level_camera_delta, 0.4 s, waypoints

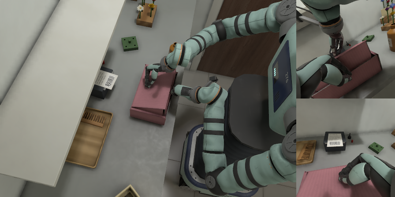R 44 874 533, -26 81 -53, -61 29 74, 0, tips 12 32 105, 18 40 105, 4 37 102. L 169 897 512, -8 94 34, 96 16 -21, 0, tips 13 -37 103, 18 -45 105, 3 -39 104. Base. Camera 982, 5 88 47, 100 -5 0

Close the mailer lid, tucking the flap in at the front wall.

R503506499500500500500t500506498i500501500m499503503 L504498498500500500500t499498499i500502499m500499500 B500500500
